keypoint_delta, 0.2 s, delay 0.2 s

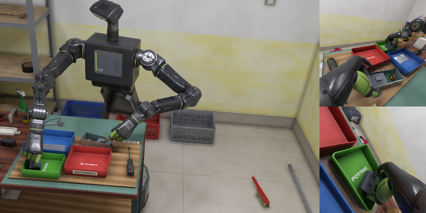R -486 1122 1332, -25 97 -5, 27 2 -96, 12, tips 17 29 107, 17 65 109, 6 45 62, -10 44 56, -22 42 50. L -167 1077 1511, -69 70 21, 28 0 96, 49, tips 15 -3 124, 15 -91 125, 6 -43 74, -10 -40 66, -21 -39 59. Base. Camera 1165, 4 51 86, 100 -7 0

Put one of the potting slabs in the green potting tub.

R500501500497499511503499489t499492500i499508499m500499505r500498502l500498502 L500500500499500495501500504t500500500i500500500m500500499r500500500l500500500 B500500500
